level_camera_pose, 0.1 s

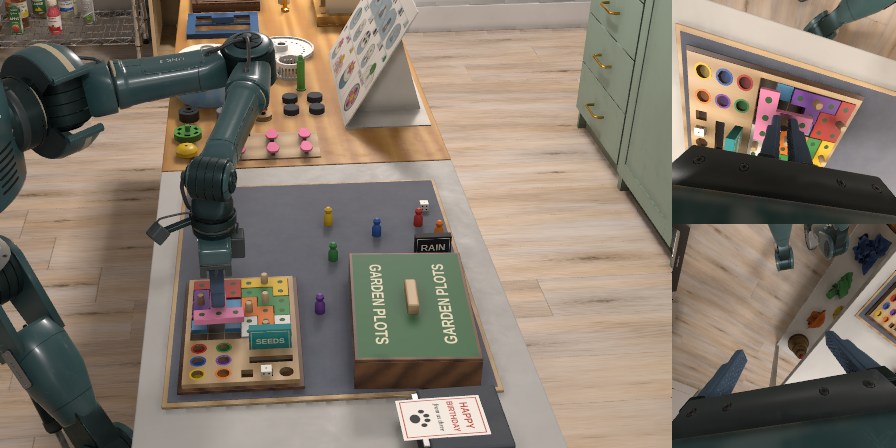R -463 710 960, 0 100 0, 64 0 77, 110. L -180 921 1280, -1 100 0, -12 -1 99, 11. Base. Camera 993, 0 53 85, 100 0 0
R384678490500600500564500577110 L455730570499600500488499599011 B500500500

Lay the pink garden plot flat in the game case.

L454734568499600500492499600007
